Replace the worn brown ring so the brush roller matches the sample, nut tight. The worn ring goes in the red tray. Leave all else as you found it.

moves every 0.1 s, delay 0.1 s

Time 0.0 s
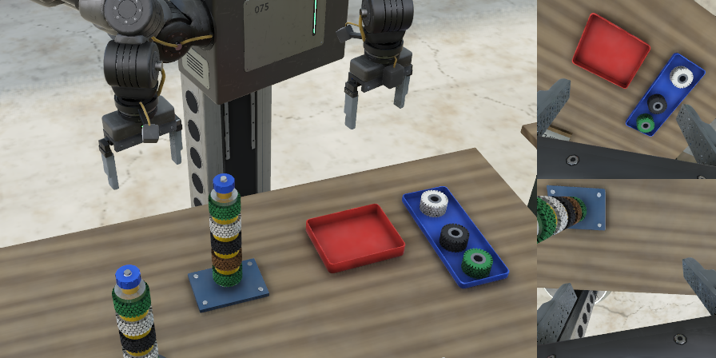C540 R446710501500600500417500444110e395628536 L550708542500600500583500556110e567614604

hold
R500498500 L500498500
R500494500e500494500 L500494500e500494500
R500488501e500488500 L500488500e500488500
R500482501e500482499 L500482501e500482500
R500478501e500479500 L500478501e500479500
R500473500e501475502 L500473500e500476502
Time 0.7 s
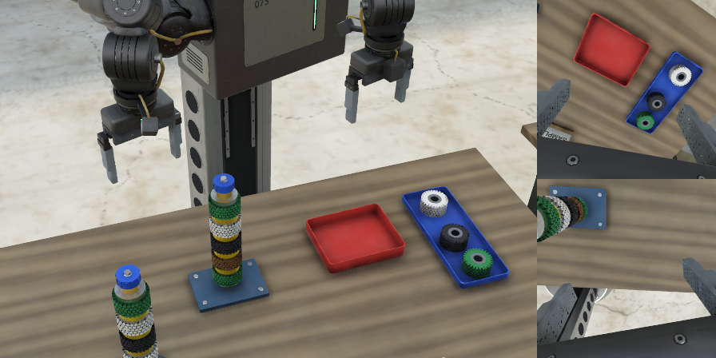C540 R446704501500600500417500444110e395621537 L550702542500600500583500556110e567607605

R500474500e501476502 L500474500e499477502
R500476500e501478501 L500476500e499478501
R500478500e500479500 L500478500e500478500
R500478500e500478500 L500479500e500478500
R500478500e500478500 L501479500e500478500
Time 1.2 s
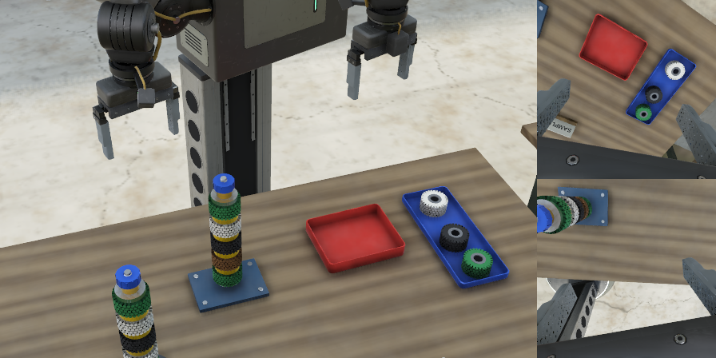C540 R446691501500600500417500444110e396609537 L550689542500600500583500556110e567595605

R500479500e500479499 L501479501e501479500
R501479500e500478500 L500478501e501478500
R501478501e500478500 L500478500e500478500
R500479501e500479500 L500479500e500478499
R500479500e499479499 L500480500e500479499
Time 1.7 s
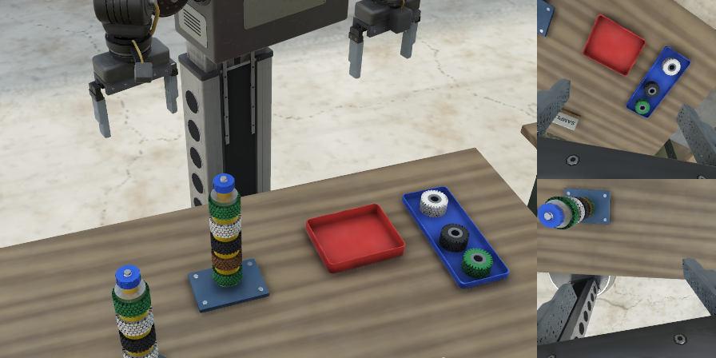C540 R447680502500600500417500444110e396598537 L550678542500600500583500557110e567584605

R500478500e500478500 L500478500e500478500
R500478500e500478500 L500478500e500478500
R500478500e500478500 L500477501e500478501
R500478500e500478500 L500478501e500478500
R500479501e500478500 L500479500e500478500
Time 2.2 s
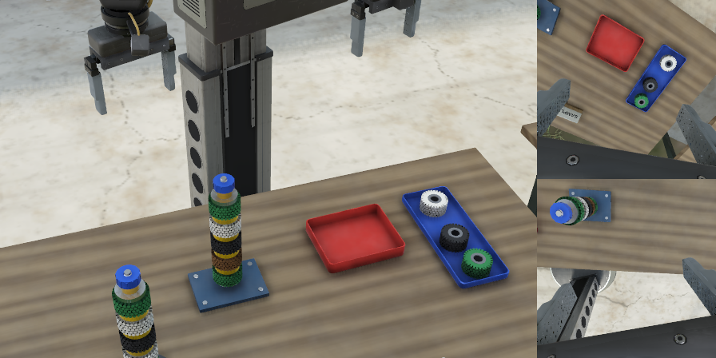C540 R446670501500600500417500444110e396589537 L550668542500600500583500556110e567575605

R500480501e500479499 L500481500e501479499
R500484500e499482497 L500485500e501481497
R500490500e499487497 L500489500e501486498
R500496500
hold
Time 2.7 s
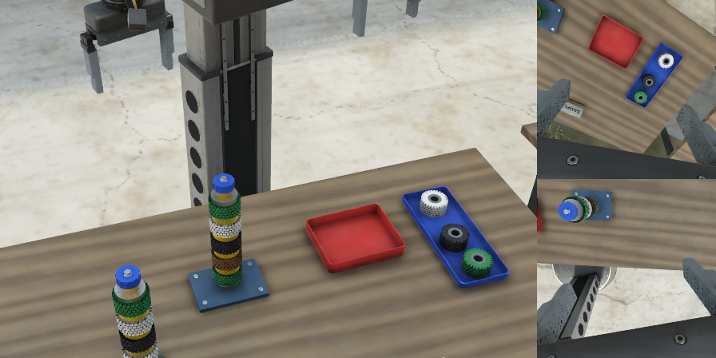C540 R446661501500600500417500444110e395579536 L550659542500600500583500556110e567565604

hold
hold
hold
B500500499
B500500490
B501500475
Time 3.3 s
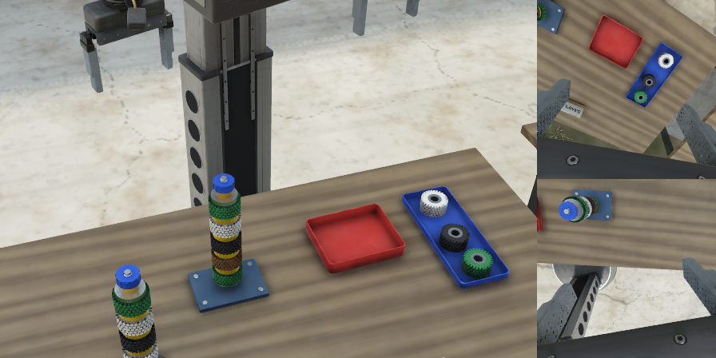C540 R446661502500600500417500444110e395579536 L550659542500600500583500556110e567565604

B501500458
R497500500 B502500444
B502500434
R497500501 L497499500 B502500427
B502500427
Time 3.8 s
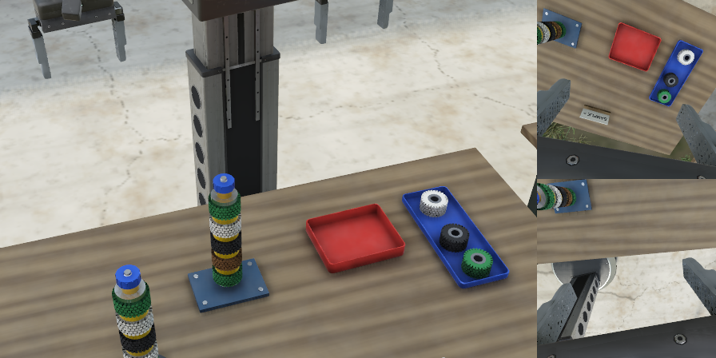C540 R422661511500600500409500459110e381579552 L532659532500600500591500541110e561565592

B502500431
B502500438
B501500451
R502500500 L502500500 B501500466
B501500483
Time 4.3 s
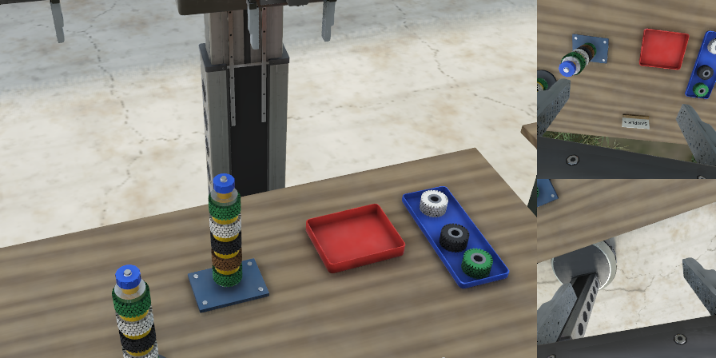C540 R396661528500600500402500480110e364579579 L507659525500600500598500520110e549565577

R503499499 L503500500
hold
R503499499
hold
hold
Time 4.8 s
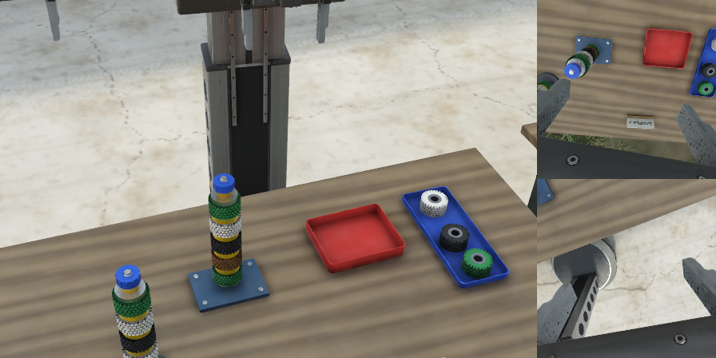C540 R395661529500600500402500482110e362579582 L506659524500600500598500518110e547565575

hold
hold
hold
L500503499502498504470
L498506498504496509500
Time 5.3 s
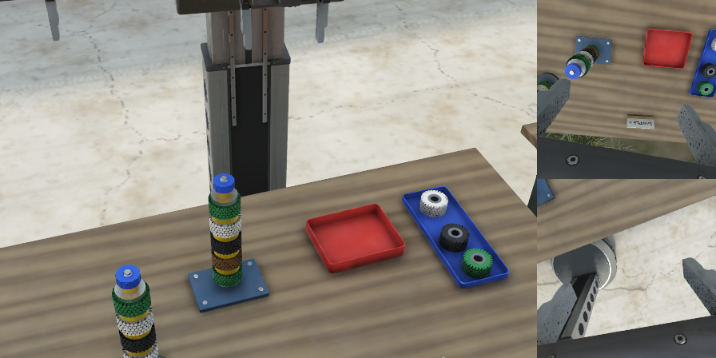C540 R395661529500600500402500482110e362579582 L506659524500600500598500518110e547565575

L497512495506493515500
L496517492509489521500
L496524490512485525500
L496529488513481526500
L495536489514478525500
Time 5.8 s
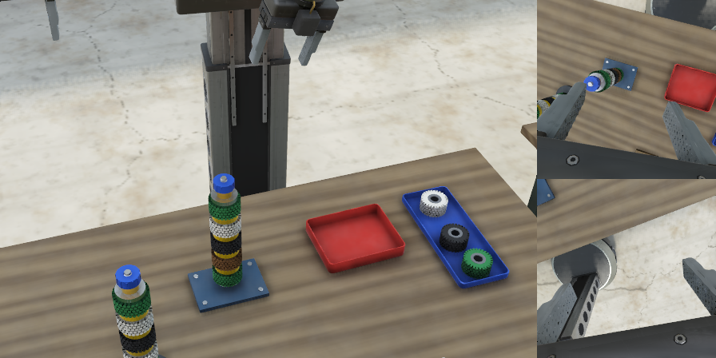C540 R395661530500600500402500482110e362579582 L503667521467594512588527538080e567576562

L494541489515476523500
L495546490516476520500
L496551489516476518500
L497553490515477516500
L498555490514478513500
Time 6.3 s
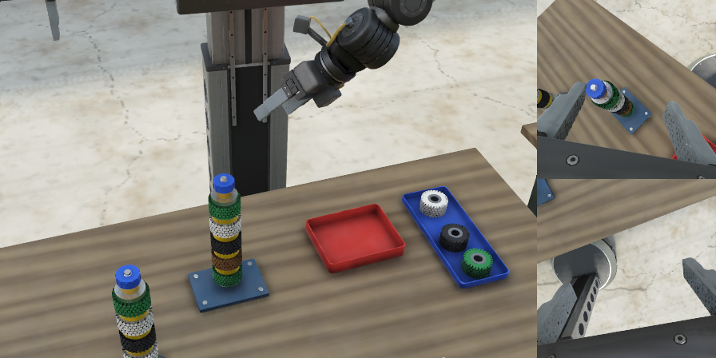C540 R395661529500600500402500482110e362579582 L501693515428568511547536581080e595618548

L498554490513479511500
L498555491513479509500e510560499
L498556492513480508500e506560502
L499556491512482507500e500557503
L500556491512482506500
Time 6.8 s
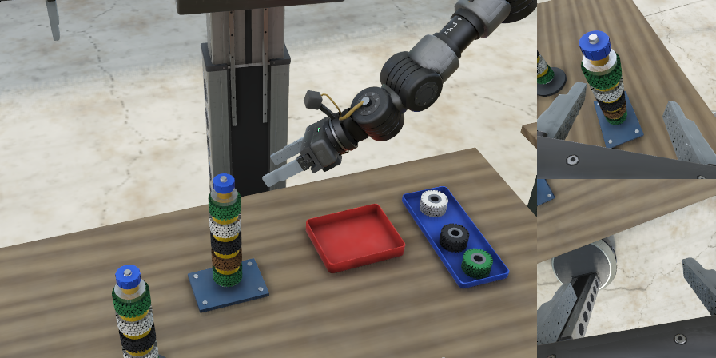C540 R395661530500600500402500482110e362579582 L500721510416555497510520598080e600649548

L500554491512481505500
L500545493511483504500
L500537494509486503500
L500527496506490502500
L499517498504494502500
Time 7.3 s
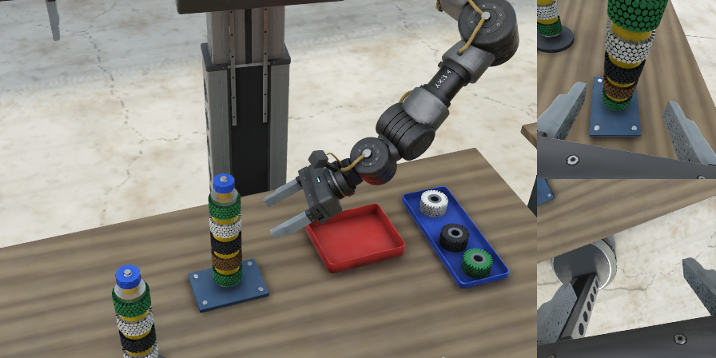C540 R395661530500600500402500482110e362579582 L500743506415551485484502599080e598668551

L500508499
L500503500500499500500
hold
hold
R496506503498500498460
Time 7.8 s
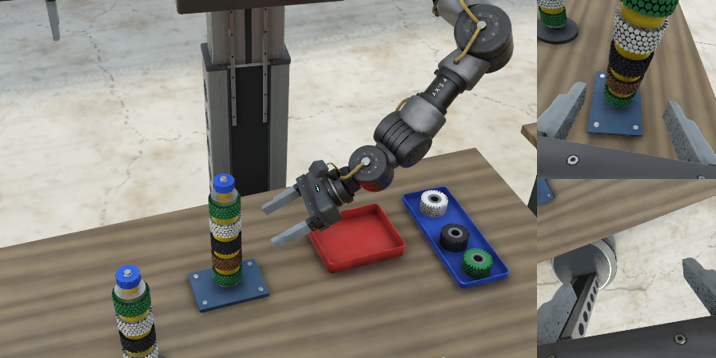C540 R395661529500600500402500482110e362579582 L500746506415550483480500598080e597672552

R493513506496499494460e481518516
R491522509494499489460e469532526
R492529512493498485460e459551530
R500532512494498482500
R508532510496497481500
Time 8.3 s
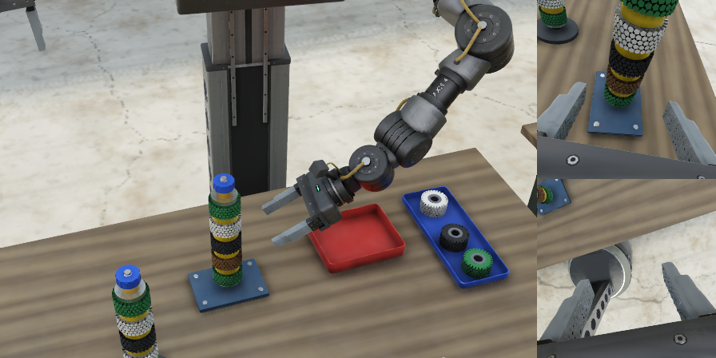C540 R392671534517598491403515479064e350592591 L500746506415550483480500598080e598672552

R517529507499497481500
R526528505500497481500
R533527504502497482500
R538526503503496483500
R543525500504496483500
